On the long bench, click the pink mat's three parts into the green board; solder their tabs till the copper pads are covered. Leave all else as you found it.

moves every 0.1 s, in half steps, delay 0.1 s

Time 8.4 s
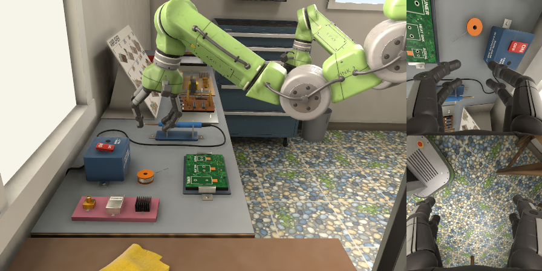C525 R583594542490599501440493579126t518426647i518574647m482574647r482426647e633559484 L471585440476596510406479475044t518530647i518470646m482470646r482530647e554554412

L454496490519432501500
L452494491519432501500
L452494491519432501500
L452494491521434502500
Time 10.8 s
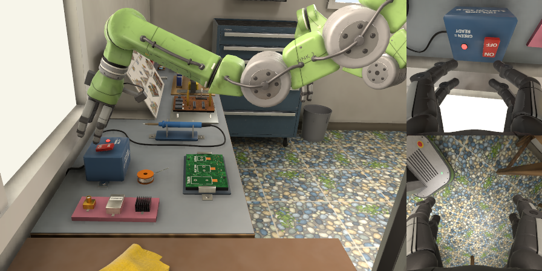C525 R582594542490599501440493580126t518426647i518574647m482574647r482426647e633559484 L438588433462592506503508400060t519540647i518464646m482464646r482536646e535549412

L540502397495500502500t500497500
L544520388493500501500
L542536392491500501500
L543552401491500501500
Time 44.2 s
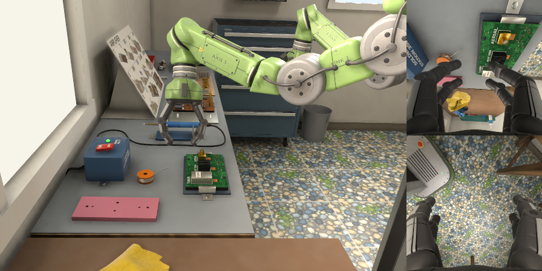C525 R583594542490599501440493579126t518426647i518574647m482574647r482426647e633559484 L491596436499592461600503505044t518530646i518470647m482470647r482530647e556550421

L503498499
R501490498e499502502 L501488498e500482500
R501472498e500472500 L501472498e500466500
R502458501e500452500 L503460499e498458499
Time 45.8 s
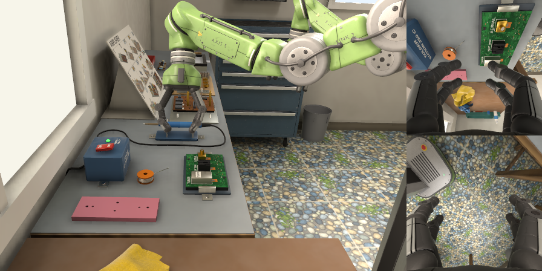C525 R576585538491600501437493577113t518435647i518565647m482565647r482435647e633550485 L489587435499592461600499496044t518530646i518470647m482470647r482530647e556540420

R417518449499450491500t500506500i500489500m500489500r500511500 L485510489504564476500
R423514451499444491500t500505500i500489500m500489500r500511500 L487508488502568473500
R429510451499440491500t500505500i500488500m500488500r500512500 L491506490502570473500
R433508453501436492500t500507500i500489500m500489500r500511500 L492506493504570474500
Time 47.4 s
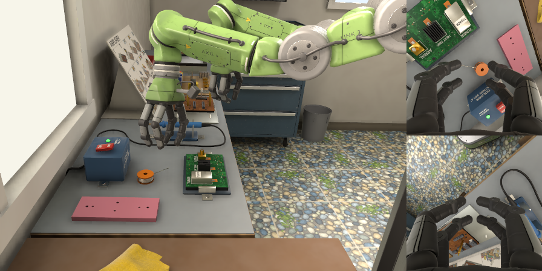C525 R520589500508599513443515419020t518478645i518515644m482515644r482486644e593540492 L480593430497597475438478425044t518530646i518470647m482470647r482530647e553535415

R437494459500436500500 L496506494503574486500
R435500458500438500500i500510503m500510503 L496504494503576486500
R434510460500446500500 L493502495503576488500
R437522463499454502500 L493504495503574488500
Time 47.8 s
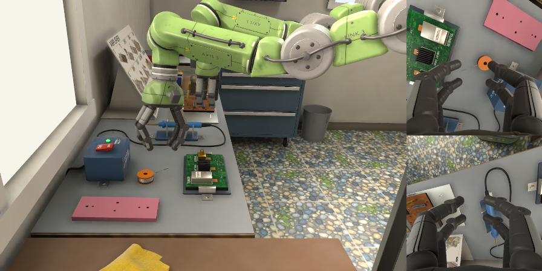C525 R505589492503599516486516402032t518476646i518524646m482524646r482476646e582535488 L478595429495598480406488469044t518530646i518470647m482470647r482530647e554535414

R454534475499472502500 L493504495502574490500
R475540488498488504500 L493504495502576490500
R493526497 L493504495501576492500
R502508501 L492504493502576494500
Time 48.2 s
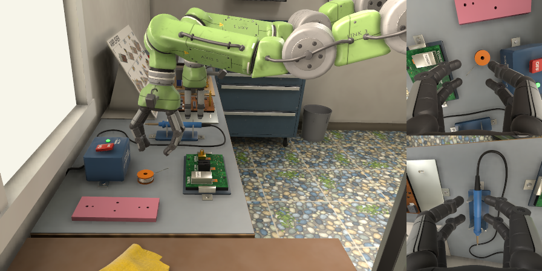C525 R496596487500599516505516401033t518476646i518525647m482525647r482475646e574533485 L476596428493599485403496524044t518530646i518470647m482470647r482530647e554534412

R504500502499502502500 L492504493502576496500
L490506492502576496500
L489510491499574497500
L487512490498572499500
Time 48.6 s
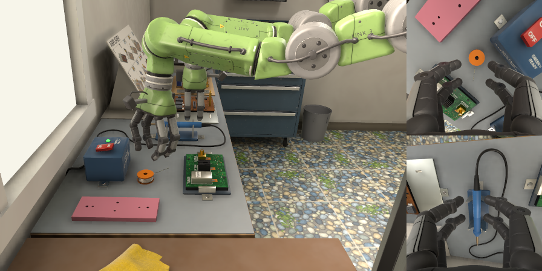C525 R496597487499599515504515401033t518476646i518525647m482525647r482475646e574533485 L473598426490599491430499572044t518530646i518470647m482470647r482530647e554533410

L487516490500566500500
R504498502 L487520490500554500500
L492526493499536502500
L496526494499518502500
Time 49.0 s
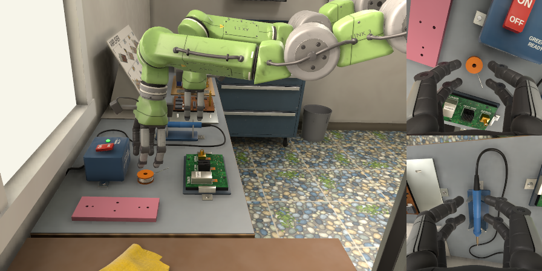C525 R496597487499599515504515401033t518476646i518525647m482525647r482475646e574534485 L470602424487599496468500595044t518530646i518470647m482470647r482530647e553533409

L499518497
L500504500
hold
hold
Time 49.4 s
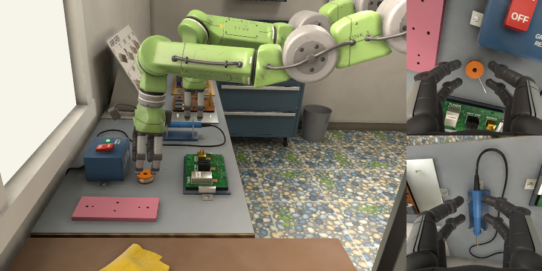C525 R496597487499599515504515401033t518476646i518525647m482525647r482475646e574534485 L469605423487599496472500596044t518530646i518470647m482470647r482530647e552534408

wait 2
R504496502
hold
R503498503
hold
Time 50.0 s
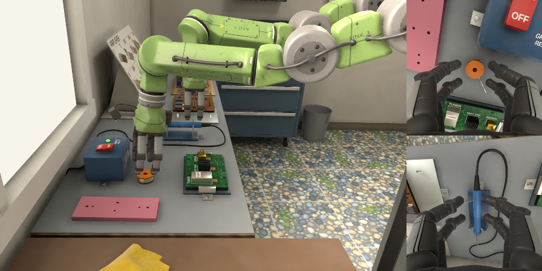C525 R496596487499599515504515401033t518476646i518525647m482525647r482475646e574534485 L469605423487599496472500596044t518530646i518470647m482470647r482530647e553535408

R504498502
hold
R503508499 L502504501500498500500
R503528499 L504512502500492500500
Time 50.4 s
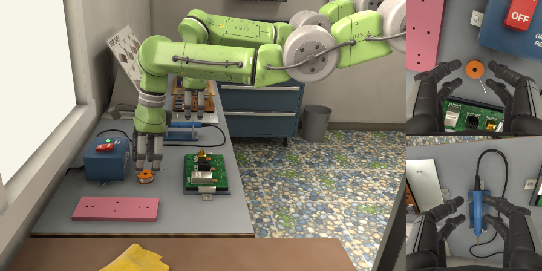C525 R496596487499599515504515401033t518476646i518525647m482525647r482475646e574534486 L469605423487599496472500596044t518530646i518470647m482470647r482530647e553535408

R501540498 L504518502500488500500
R501542498 L503520503500486500500
R503532499500500500500 L503522503500490500500
L503522503499494502500
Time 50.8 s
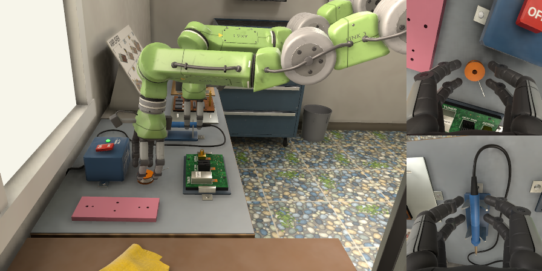C525 R496605486500599515504515401033t518476646i518525647m482525647r482475646e573535485 L469610424487599495464500593044t518530646i518470647m482470647r482530647e552536409

L504518502
R504498502
hold
hold
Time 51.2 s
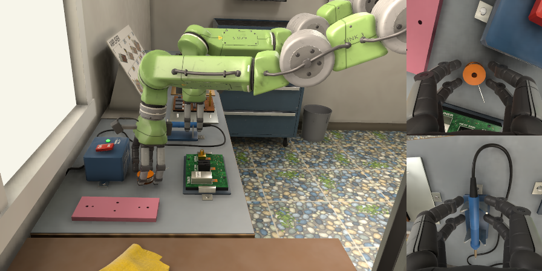C525 R496606487500599516504516401033t518476646i518525647m482525647r482475646e573535485 L469613424487599494462500593044t518530646i518470647m482470647r482530647e552537409

hold
R502500501t500504500i500495500m500495500r500504500 L502500501t500495500i500505500m500505500r500495500
L502502501
Rt500504500i500495500m500495500r500504500 Lt500495500i500505500m500505500r500495500
Rt500504500i500495500m500495500r500504500 Lt500496500i500505500m500506500r500495500
Rt500504500i500495500m500495500r500504500 Lt500496500i500505500r500495500
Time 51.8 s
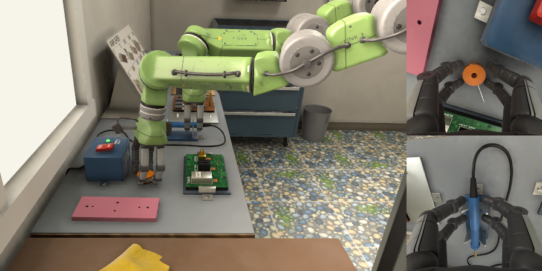C525 R496606487500599516504516401025t518479646i518520647m482520647r482479646e573535485 L469613424487599494462500593034t518525646i518475647m482474647r482525647e551537409

R502500501t500504500i500495500m500495500r500504500 Lt500496500i500505500m500506500r500495500
Rt500504500i500495500m500495500r500504500 Lt500496500i500505500m500506500r500495500
Rt500499500i500499500m500499500r500504500 Lt500496500i500505500m500506500r500495500
Rt500501500i500498499m500498499r500500501 Lt500496500i500501500m500506500r500499500
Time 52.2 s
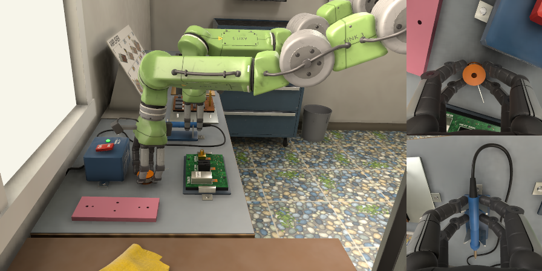C525 R496606486500599516504516401016t518484647i518515647m482516647r482483646e573535485 L469613424487599494462500593024t518520646i518480647m482479647r482520647e551537409

Rt500517493i500475488m500475488r500523490 L502498501t500492497i500513495m500513495r500488495
Rt500533481i500456469m500456469r500543470 L502486501t500476488i500536480m500536480r500464480
Rt500541470i500447452m500447452r500553453 L504472500t500463476i500551461m500551460r500449461
L515456500501498498500t500461472i500553455m500553455r500447455
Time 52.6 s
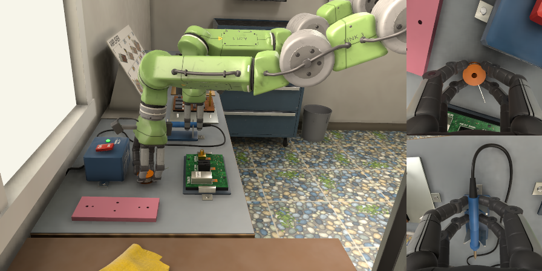C525 R496606487500599516504516401011t518486646i518513646m482513646r482485646e573535485 L469613424487599494462500593017t518517646i518483646m482483646r482517646e552537409

R504494502t500538472m500448453r500551456 L530448495502494496500t499462473i500552457
R504484500t500538473r500550457 L549444490500480494500t498463475
R504472500 L568448487499466487500
R504466500 L573460485497454481500
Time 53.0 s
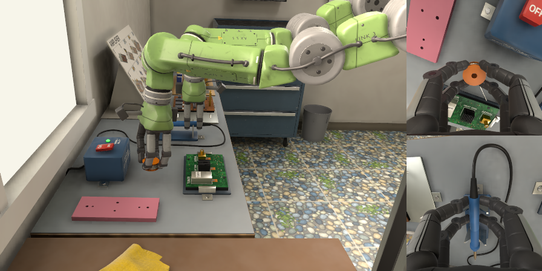C525 R496605487500599516504516401010t519487645i518514646m482513646r482487645e573535485 L475603423489599495457500590014t520514644i518484645m482485646r482516645e557535408

R508466497500498500500 L570472483496446479500
R518472483500492496500 L565486483492442477500
R532480470499484491500 L559494483490440477500
R543484457498476488500 L554498483489436478500
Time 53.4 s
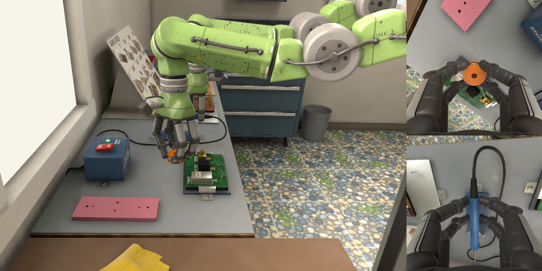C525 R498599485500599515506515401010t519487645i518514646m482513646r482487645e575535485 L490596419505599491428510568014t520514644i518484645m482485646r482516645e561533407

R551484450496468483500 L550500484487436479500
R553482444496458479500 L547504485485436479500
R557480441493452475500 L545504486482436480500
R556480443491450475500 L544504488480438481500
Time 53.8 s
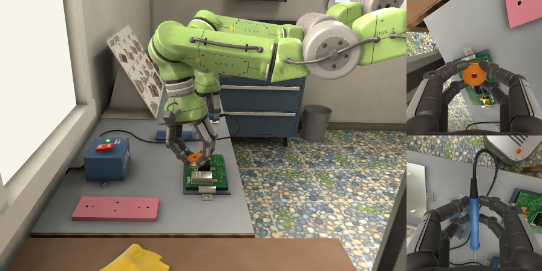C525 R508595475508599514531511406010t519487645i518514646m482513646r482487645e579534481 L501597415525596490408527527014t520514644i518484645m482485646r482516645e561532406

R555480445489450474500 L544504488478438480500
R558488448487448473500 L543502490478440480500
R557496450486448475500 L544498492477442482500
R557512456488454478500 L546496493476448484500
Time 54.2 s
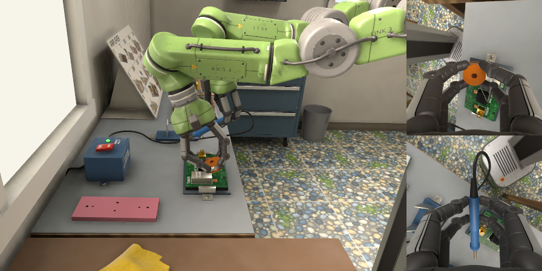C525 R520592462521597512564496423010t519487645i518514646m482513646r482487645e581530477 L510598413543590491411541479014t520514644i518484645m482485646r482516645e559531405

R552526463488464482500 L548494494476452486500
R538538475490476487500 L553494498477456486500
R522538488 L552496500481464488500t497464476i501552457m501552454r501448455
R510524496498498499500e500512500 L541508500487476490500e510478497
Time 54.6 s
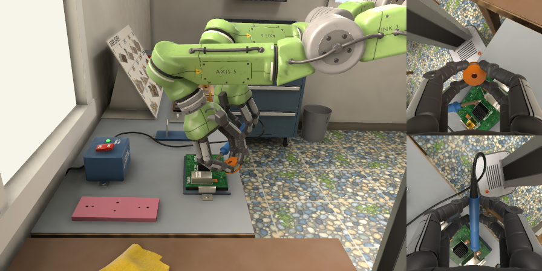C525 R530597454530595512581481445010t519487645i518513646m482513646r482487645e583530474 L520597411555583494430542442014t520514644i518484645m482485646r482516645e561528404

R506508500 L528518501493488495500e504492500
L516516502t498464476i501552458m501552454r501448455e503502499
L508506501
Li501552458m501552454r501448455
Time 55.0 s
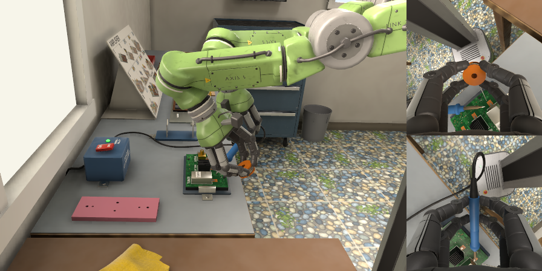C525 R531600454531594511581480446010t519487645i518513646m482513646r482487645e584532474 L527599411559581496439541432015t520514644i518484645m482485646r482516645e563527403

Li501552457m501552454r501448455
R502500501 L502500501i501552457m501552454r501448455
R501506498 L500508504500498504500i501552457m501552454r501448455
R500514496500498500500 L498516506500496506500i501552458m501552454r501448455
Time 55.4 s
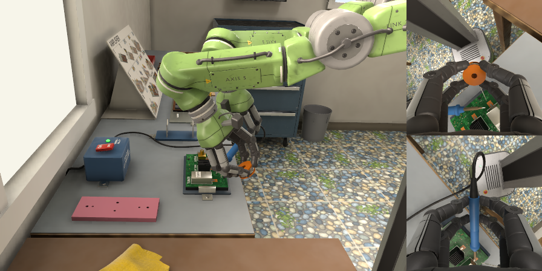C525 R531600454531594511581480446010t519487645i518513646m482513646r482487645e584532474 L527600411559581496439541432015t520514644i518484645m482485646r482516645e563527403

R499518493 L498512504500496506500i502552458m501552454r501448455
R498516495500498500500 L499506502i502552457m501552454r501448455
R499508497 L498510504500498504500i502552458m502552454r502448455e502506501
L497516507500496506500i502552458m502552454r502448455e504508500
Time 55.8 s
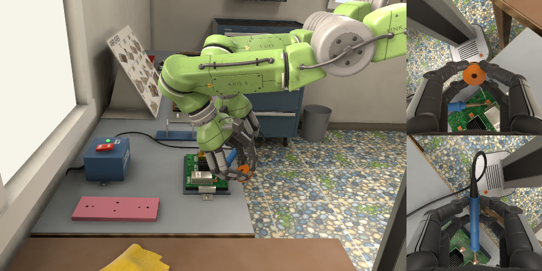C525 R530604452531594512582480447010t519487645i518513646m482513645r482487645e582533473 L526603412556583497439539431015t520514644i518484645m482485646r482516645e564530403

R504500502i500447451r500550458 L500510506500498506500i502552458m502552454r502448455e504506500
L501502503i502552458m502552454r502448455e502502501
Li502552458m502552453r502448455e498500499
Li502552458m502552453r502448455
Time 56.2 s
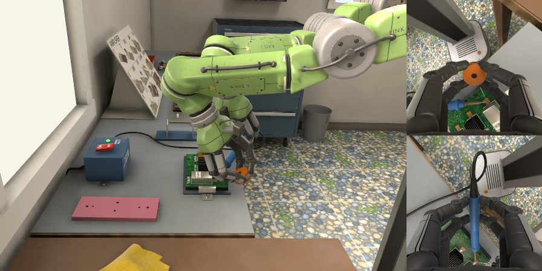C525 R530604452531595511582480447010t519487645i518513646m482513645r482487645e582534473 L525605413553585498439536430015t520514644i518484645m482484646r482516645e565531403

Li502552458m502552453r502448455
Li502552458m502552453r502448455
Li502552458m502552453r502448455
Li502552458m502552453r502448455
